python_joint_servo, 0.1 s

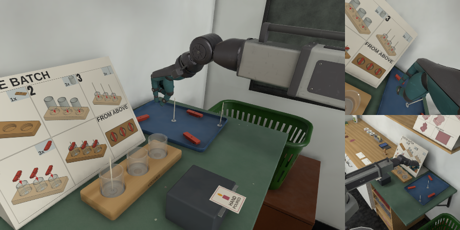R joints 26 92 93 -5 -45 4, 697 -308 151, 14 -11 -98, 87 -47 18, 0, tips 15 36 122, 16 59 122, 6 36 87, -9 31 79, -18 32 70. Torso joints 709. Camera 544 349 426, 15 -89 -43, -98 -19 5
arm.servo_j([0.447, 1.606, 0.093, -0.083, -0.786, 0.071])
arm.gripper.move(0.000)
arm.move_thumb(0.015, 0.036, 0.122)
arm.move_index(0.016, 0.059, 0.122)
arm.move_middle(0.006, 0.036, 0.087)
arm.move_ring(-0.009, 0.031, 0.079)
arm.move_little(-0.018, 0.032, 0.070)
torso.move(0.709)

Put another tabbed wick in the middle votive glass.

arm.servo_j([0.534, 1.603, 0.109, 0.001, -0.777, -0.048])
arm.move_thumb(0.015, 0.037, 0.122)
arm.move_index(0.016, 0.059, 0.121)
arm.move_ring(-0.009, 0.032, 0.077)
arm.move_little(-0.018, 0.033, 0.070)
